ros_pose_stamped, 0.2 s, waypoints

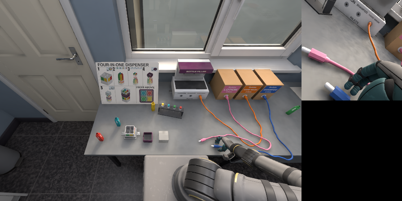R 264 -241 16, 3 14 -99, 100 -8 2, 30, tips 13 18 105, 20 60 105, 5 61 105. Base. Head 0 52. Camera 14 158 772, 62 0 -79, 0 -100 0
pose: {position: {x: 0.2645, y: -0.2410, z: 0.0157}, orientation: {x: -0.732, y: -0.677, z: -0.061, w: 0.042}}
gripper: {position: 0.0303}
thumb: {thumb_x: 0.0131, thumb_y: 0.0177, thumb_z: 0.1047}
index: {index_x: 0.0201, index_y: 0.0604, index_z: 0.1054}
middle: {middle_x: 0.0052, middle_y: 0.0609, middle_z: 0.1049}
base: {forward: 0.0000, left: 0.0000, turn_left: 0.000}
head: {pan: 0.001, tilt: 0.908}

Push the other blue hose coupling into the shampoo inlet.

pose: {position: {x: 0.2641, y: -0.2408, z: 0.0123}, orientation: {x: -0.732, y: -0.678, z: -0.060, w: 0.041}}
thumb: {thumb_x: 0.0130, thumb_y: 0.0179, thumb_z: 0.1047}
middle: {middle_x: 0.0052, middle_y: 0.0609, middle_z: 0.1050}
